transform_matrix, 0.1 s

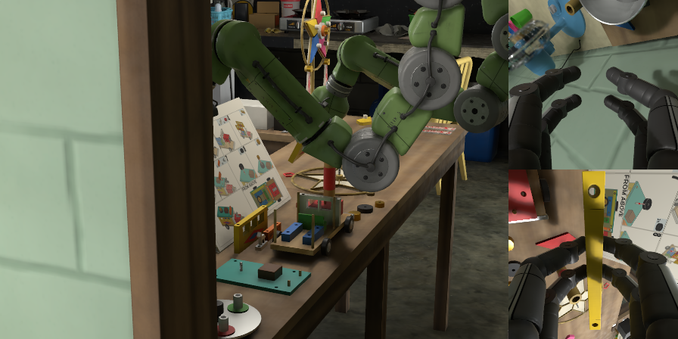R 471 -258 197, 49 -8 -87, 87 4 48, 6, tips 19 -10 146, 18 12 146, -18 12 147, -18 -11 146. L 575 338 320, 68 20 -71, -68 54 -49, 27, tips 18 21 146, 18 -22 147, -18 -22 147, -18 21 147. Base. Camera -210 1567 677, 40 -88 -27, -91 -41 -1
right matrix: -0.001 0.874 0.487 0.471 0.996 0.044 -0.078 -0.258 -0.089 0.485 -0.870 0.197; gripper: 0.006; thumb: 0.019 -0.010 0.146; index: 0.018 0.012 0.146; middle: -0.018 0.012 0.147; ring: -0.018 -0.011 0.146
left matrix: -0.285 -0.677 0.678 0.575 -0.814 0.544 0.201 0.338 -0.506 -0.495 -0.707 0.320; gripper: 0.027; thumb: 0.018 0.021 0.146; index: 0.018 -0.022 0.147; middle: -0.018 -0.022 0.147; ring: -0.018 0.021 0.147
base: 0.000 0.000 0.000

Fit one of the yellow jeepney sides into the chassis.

right matrix: -0.020 0.903 0.430 0.467 1.000 0.023 -0.002 -0.205 -0.012 0.430 -0.903 0.184; gripper: 0.000; thumb: 0.019 0.012 0.133; index: 0.018 -0.022 0.126; middle: -0.018 -0.023 0.125; ring: -0.018 0.023 0.125
left matrix: -0.286 -0.678 0.678 0.575 -0.814 0.545 0.202 0.338 -0.506 -0.494 -0.707 0.320; gripper: 0.026; index: 0.018 -0.021 0.147; middle: -0.018 -0.021 0.147; ring: -0.018 0.022 0.147
